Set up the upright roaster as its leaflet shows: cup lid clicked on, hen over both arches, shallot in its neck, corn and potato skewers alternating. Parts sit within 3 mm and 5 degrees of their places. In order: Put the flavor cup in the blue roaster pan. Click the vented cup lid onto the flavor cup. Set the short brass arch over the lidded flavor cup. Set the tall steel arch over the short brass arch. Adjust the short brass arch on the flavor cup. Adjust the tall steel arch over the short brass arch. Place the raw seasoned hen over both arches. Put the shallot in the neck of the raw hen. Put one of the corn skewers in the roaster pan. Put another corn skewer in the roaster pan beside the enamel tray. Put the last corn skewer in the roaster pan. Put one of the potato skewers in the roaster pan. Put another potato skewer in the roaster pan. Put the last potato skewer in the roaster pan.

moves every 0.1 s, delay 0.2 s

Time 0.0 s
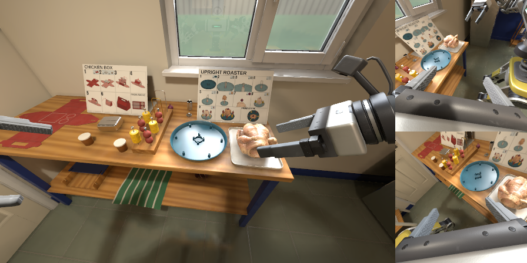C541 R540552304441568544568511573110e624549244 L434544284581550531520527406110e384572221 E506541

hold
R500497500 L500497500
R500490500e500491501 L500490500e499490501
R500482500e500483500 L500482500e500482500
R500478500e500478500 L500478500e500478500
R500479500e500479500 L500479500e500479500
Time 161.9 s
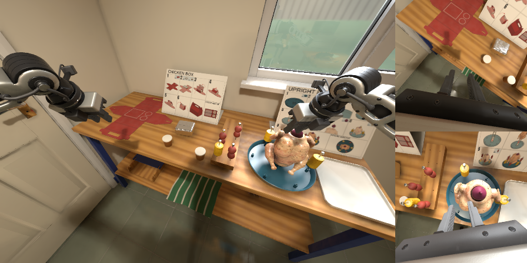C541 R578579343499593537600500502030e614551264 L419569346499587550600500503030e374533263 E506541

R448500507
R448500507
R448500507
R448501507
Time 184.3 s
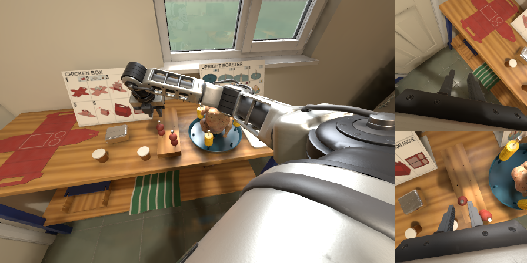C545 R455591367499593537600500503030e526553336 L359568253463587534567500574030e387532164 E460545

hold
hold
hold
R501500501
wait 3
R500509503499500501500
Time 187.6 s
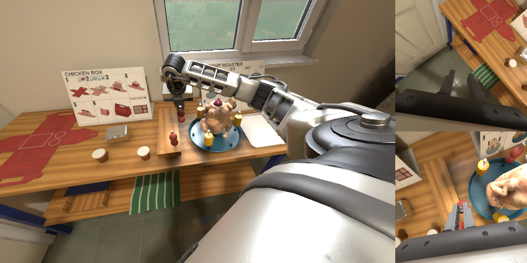C545 R486589377498593537600501504011e555551336 L359568253463587534567500574030e387532164 E460545

R516520504
R505517501
R501510500
hold
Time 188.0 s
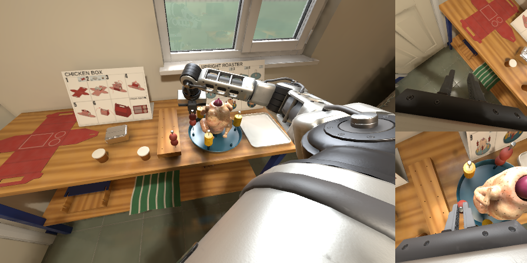C545 R494598379499593537600500504011e562552334 L359568253463587534567500574030e387532164 E460545

hold
hold
R500503501499500500508
R499507501
R499509500
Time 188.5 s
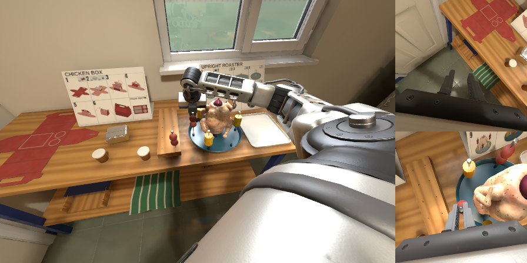C545 R494599379499593537600500504011e562552334 L359568253463587534567500574030e387532164 E460545

R500509500
R499509500
R498509500
R498508500
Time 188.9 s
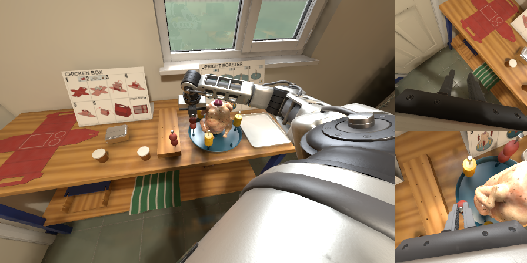C545 R494603379499593536600500504011e562553334 L359568253463587534567500574030e387532164 E460545

R499508500
R499505500
hold
hold
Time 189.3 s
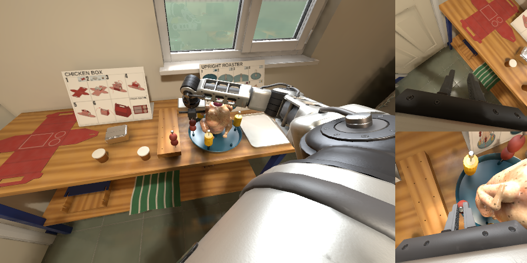C545 R493606380499593536600500504011e561555333 L359568253463587534567500574030e387532164 E460545

hold
R500501500500500500519
hold
R500500500
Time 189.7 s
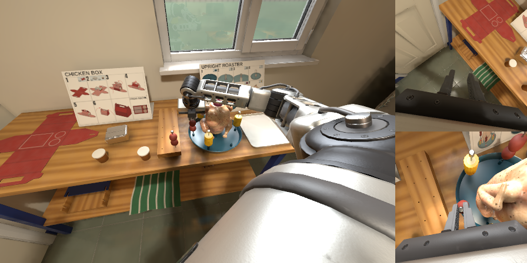C545 R493606379499593536600500504030e561555333 L359568253463587534567500574030e387532164 E460545

hold
R500493499
R500483497
R497474490499497500500
R490471480499492500500
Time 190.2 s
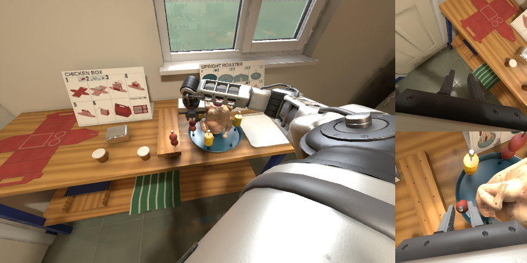C545 R493604379499593536600500504030e561554334 L359568253463587534567500574030e387532164 E460545

R484475474499487500500
R481483471499484500500
R479488469498482499500
R478490468498482499500
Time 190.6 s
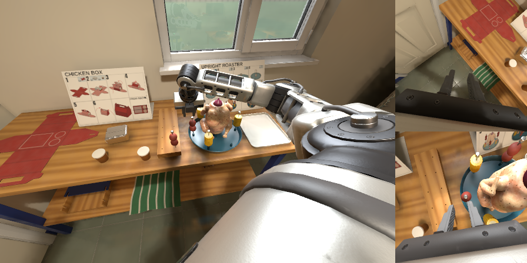C545 R488593370493594535598500518030e561551335 L359568253463587534567500574030e387532164 E460545

R479492469498483500500
R481495473499485500500
R485499479499488500500
R490506488499492500500
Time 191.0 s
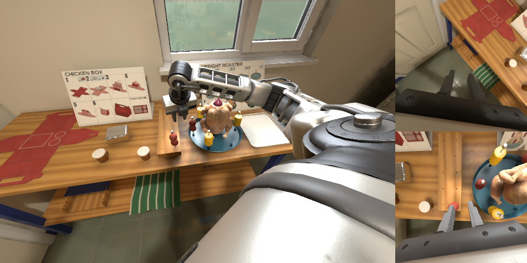C545 R479589356486594530590500544030e557552336 L359568253463587534567500574030e387532164 E460545

R494508495499496500500
hold
R500501500500500500500
hold
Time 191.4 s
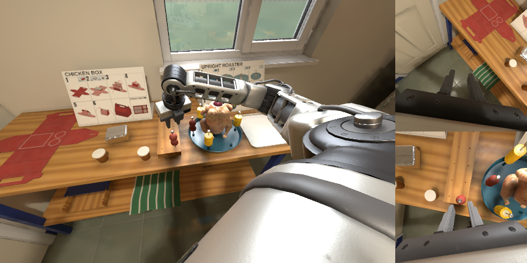C545 R475591351483595527585500553030e555553336 L359568253463587534567500574030e387532164 E460545

hold
R497509502500500499500
R494519504500500498500
R494523504500500498500
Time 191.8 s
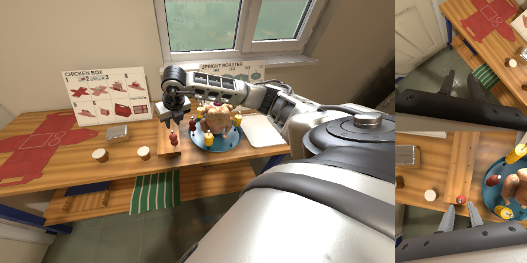C545 R474592352484595527585500553030e554553336 L359568253463586534567500574030e387532164 E460545

R495523504500500498500
R497520503
R498516502
R500509501
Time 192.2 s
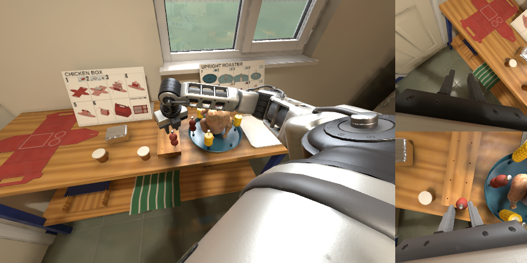C545 R472602353486595527585497553030e551557335 L359568253463587534567500574030e387532164 E460545

hold
hold
R500500500500500500470
hold
hold
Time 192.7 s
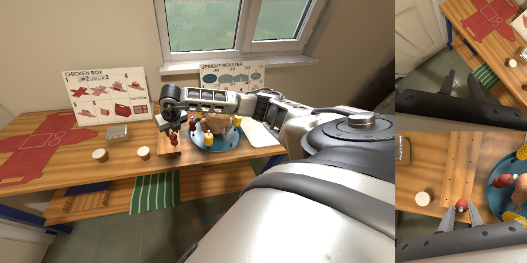C545 R472604354486595527585497553030e552558334 L359568253463587534567500574030e387532164 E460545

hold
R500498500
R499489500
R499477500
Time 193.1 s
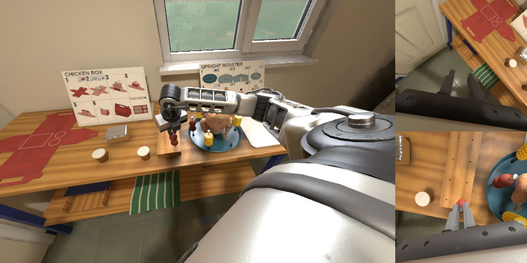C545 R472604354486595527585497553011e551558334 L359568253463587534567500574030e387532164 E460545

R499466500
R503461497
R515468488
R528481479
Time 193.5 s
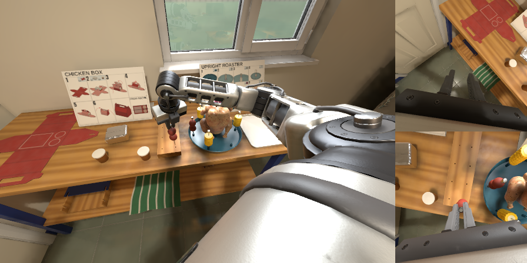C545 R472591353486595527585498553011e551553336 L359568253463587534567500574030e387532164 E460545

R536493474
R541501475500500501500
R545504481
R547504488
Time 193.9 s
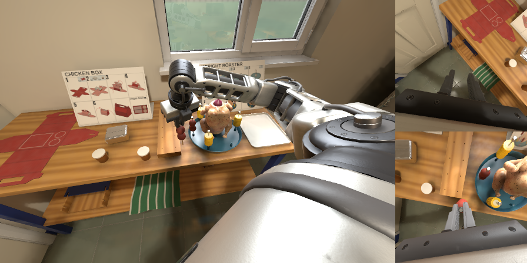C545 R487586343485595528585498553011e566549334 L359568253463587534567500574030e387532164 E460545

R548504495499500500500
R549504501
R549504506
R547504510500500501500
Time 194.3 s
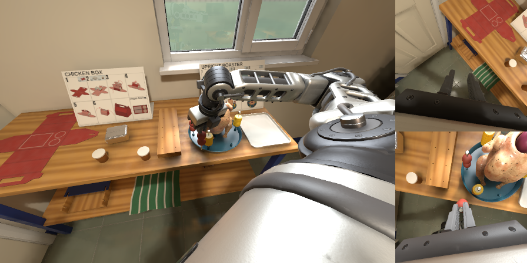C545 R508588340485595527585499553011e589536323 L359568253463587534567500574030e387532164 E460545

R545504516
R544503523e520466467
R539503530
R534504533500500501500
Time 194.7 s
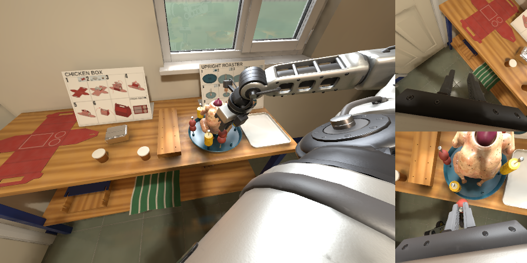C545 R529589347484595527585500553011e602516307 L359568253463587534567500574030e387532164 E460545

R527511529
R519517523
R510518513
R503516504
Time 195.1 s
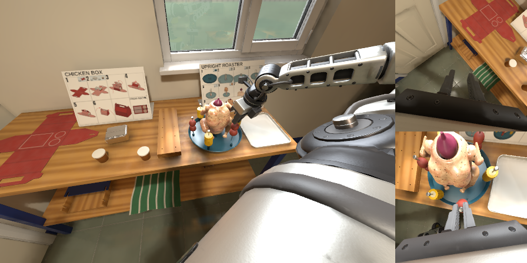C545 R541594360482595527585501553011e603514304 L359568253463587534567500574030e387532164 E460545

R500509500
hold
R500500500
hold
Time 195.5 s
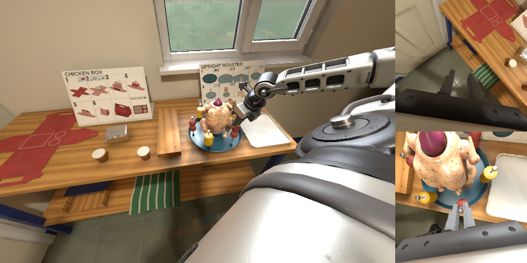C545 R542598361483595527585500553011e602515305 L359568253463587534567500574030e387532164 E460545

R500500500500500500508
R500503500
R500507501
R500509501499500499500
R500509500
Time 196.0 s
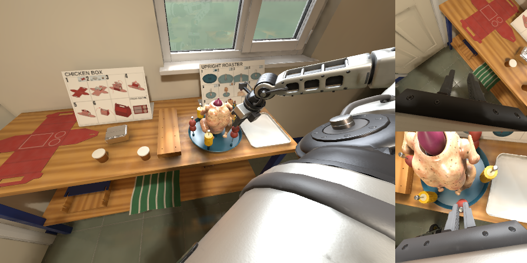C545 R542600361483595527585500553011e602516306 L359568253463587534567500574030e387532164 E460545

R501509500
R501508501
R501508501
R501508501
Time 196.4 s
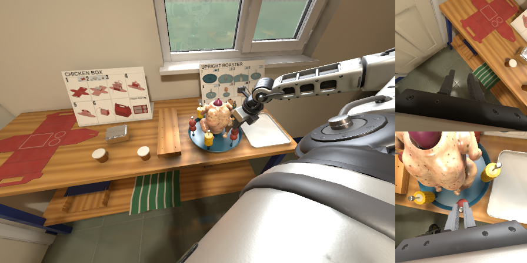C545 R542604361484595526585500553011e601518308 L359568253463587534567500574030e387532164 E460545

R501505500
hold
hold
hold
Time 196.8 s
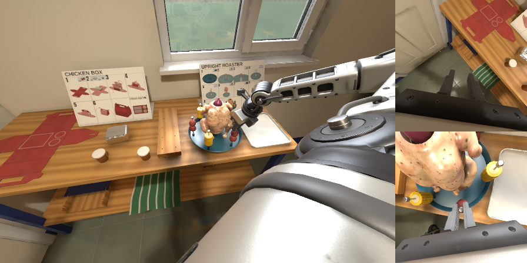C545 R542606361483595526585500553011e601518309 L359568253463587534567500574030e387532164 E460545

R500501500500500500519
hold
hold
hold
R500498500
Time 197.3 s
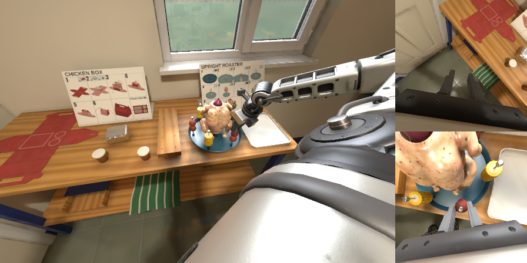C545 R543606361484595526585500553030e601518308 L359568253463587534567500574030e387532164 E460545

R501488499
R504478498501501500500
R514471500503505501500
R523468504505509502500
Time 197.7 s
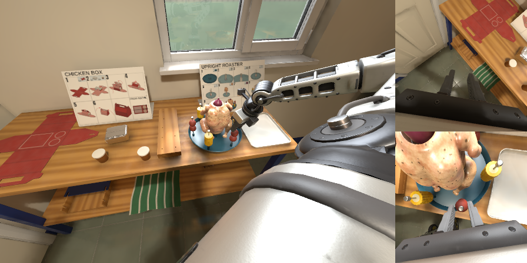C545 R543603361484595527585500553030e602516306 L359568253463587534567500574030e387532164 E460545

R531473508507512502500
R535481510508514502500
R537484512509515502500e506487475
R537485512509515502500
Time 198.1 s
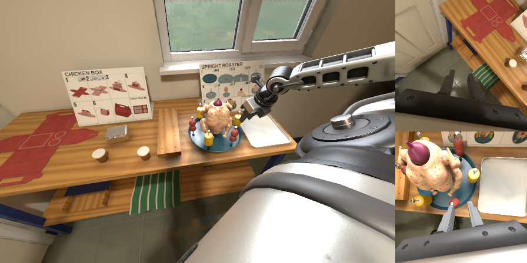C545 R556590364487591539593498537030e605505295 L359568253463587534567500574030e387532164 E460545

R537485511509515502500
R538484511509515501500
R538484511509515501500
R537484511509515502500
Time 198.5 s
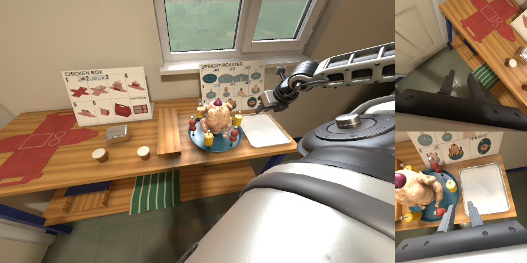C545 R571584368494585552599497517030e607501285 L359568253463587534567500574030e387532164 E460545

R535485510509514502500
R530488509508512501500
R523491507505509501500
R516493504503506501500
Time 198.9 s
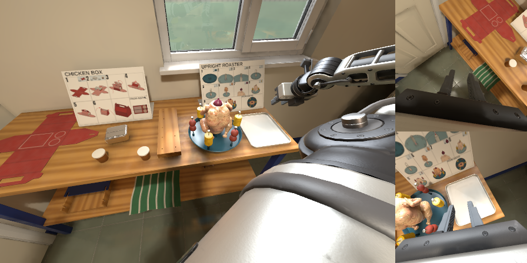C545 R587577373504577563600499495030e609501278 L359568253463587534567500574030e387532164 E460545

R508496502502503500500
hold
hold
hold
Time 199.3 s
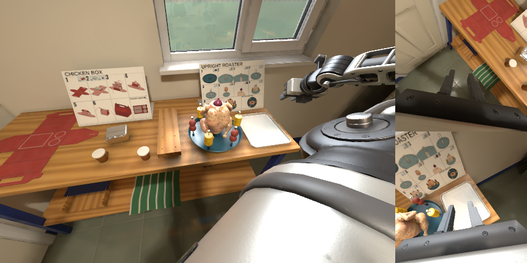C545 R592574374509574566599500487030e609502277 L359568253463587534567500574030e387532164 E460545

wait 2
R499500499
hold
R500500500
hold
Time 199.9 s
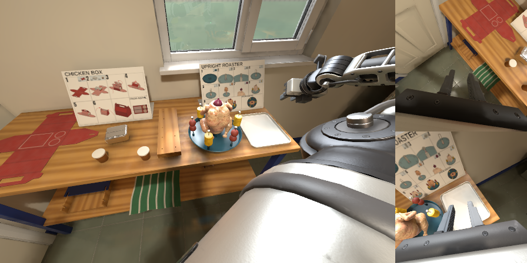C545 R592574374509574566599500487030e609502277 L359568253463587534567500574030e387532164 E460545

hold
hold
hold
hold
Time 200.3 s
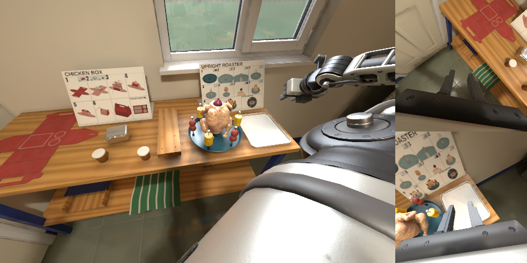C545 R592574374509574566599500487030e609502277 L359568253463587534567500574030e387532164 E460545

hold
hold
hold
hold
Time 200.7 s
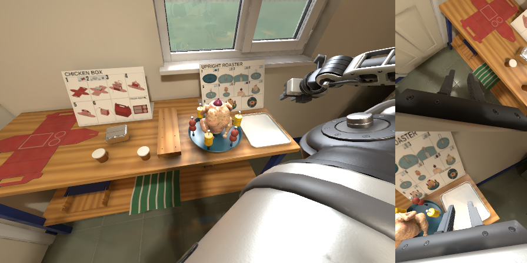C545 R592574374509574566599500487030e609502277 L359568253463587534567500574030e387532164 E460545

done
